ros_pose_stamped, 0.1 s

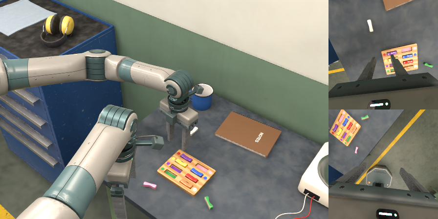R 603 -2 1071, 0 0 -100, 0 -100 0, 128. L 711 337 923, 0 1 -100, 79 -61 -1, 55. Camera 768 -564 1889, -8 74 -67, 99 10 -1
right_pose: {position: {x: 0.6030, y: -0.0021, z: 1.0709}, orientation: {x: 1.000, y: 0.000, z: -0.001, w: 0.001}}
right_gripper: {position: 0.1280}
left_pose: {position: {x: 0.7112, y: 0.3368, z: 0.9231}, orientation: {x: -0.898, y: -0.440, z: -0.002, w: 0.006}}
left_gripper: {position: 0.0550}

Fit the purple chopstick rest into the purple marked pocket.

right_pose: {position: {x: 0.6028, y: -0.0021, z: 1.0710}, orientation: {x: 1.000, y: 0.000, z: 0.000, w: 0.001}}
left_pose: {position: {x: 0.7400, y: 0.3203, z: 0.9066}, orientation: {x: -0.882, y: -0.471, z: -0.002, w: 0.000}}
